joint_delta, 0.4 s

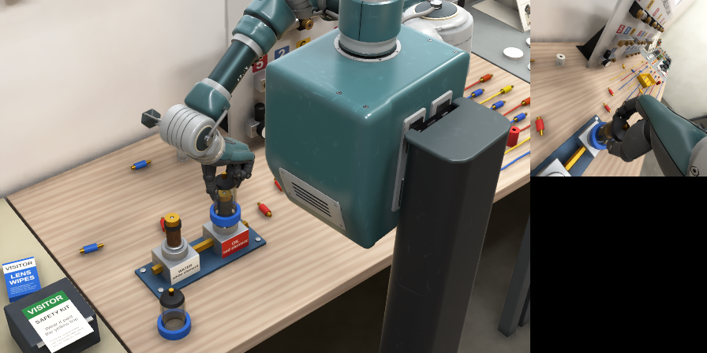R joints 84 17 -122 108 -109 98 -3, 405 -75 154, -1 0 -100, 17 -99 0, 36, tips 15 20 124, 24 71 126, 6 71 126, -10 43 56, -22 42 51. Torso joints 859. Base. Camera -480 708 1136, 55 -55 -63, -71 -71 1

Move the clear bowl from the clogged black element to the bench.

R552524532546544533490485t501521495i498489497m500488496r500500500l501499501 B500500500
